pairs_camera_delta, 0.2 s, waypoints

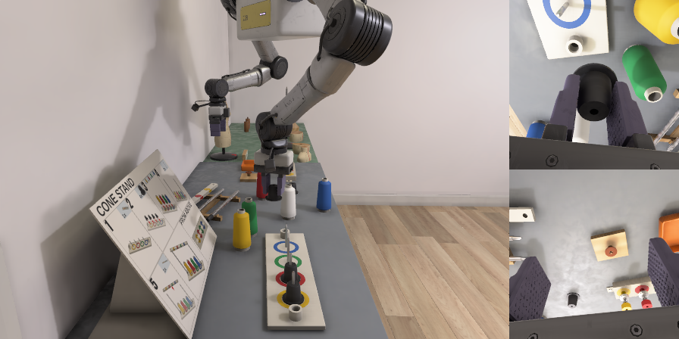R -149 -159 1545, 1 96 28, 14 -28 95, 94. L 52 52 1014, 1 96 29, -95 -8 31, 29. Base. Camera 497, -1 -96 -29

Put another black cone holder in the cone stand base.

R: position x=+0 y=+0 z=+0 rotation rx=-0.1 ry=-0.7 rz=-0.4 | L: position x=+11 y=+15 z=-47 rotation rx=-0.2 ry=-0.3 rz=+0.2 grip=-7 | base forward=+0 left=+0 turn_left=+0.0
